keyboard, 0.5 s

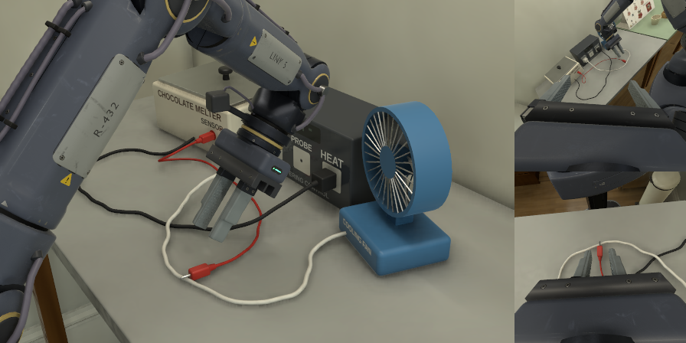R -79 448 718, -53 76 -37, -57 0 82, 32. L -499 136 851, 89 46 -1, -18 34 -92, 110. Camera 1347, -2 46 89, 100 4 0

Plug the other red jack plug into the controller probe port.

R> d1 f7 s5
